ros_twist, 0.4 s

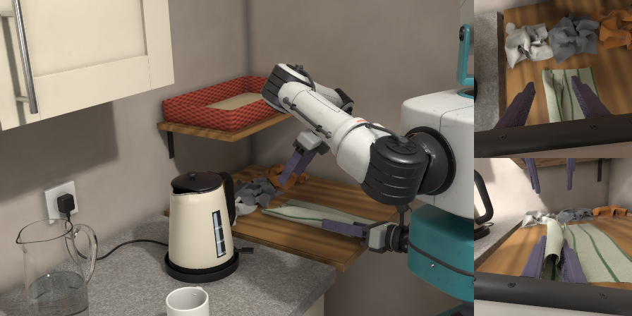R 494 9 22, 91 40 -4, 38 -89 -25, 26. L 617 49 130, 50 22 -84, 40 -92 0, 70. Base. Camera -550 855 672, 83 -45 -33, -49 -87 -4

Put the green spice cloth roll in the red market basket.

right_twist: {linear: {x: 0.004, y: -0.008, z: 0.016}, angular: {x: 0.58, y: 0.36, z: -0.04}}
right_gripper: {position: 0.023}
left_twist: {linear: {x: 0.000, y: 0.000, z: 0.000}, angular: {x: 0.00, y: 0.00, z: 0.00}}
left_gripper: {position: 0.070}
cmd_vel: {linear: {x: 0.000, y: 0.000}, angular: {z: 0.000}}
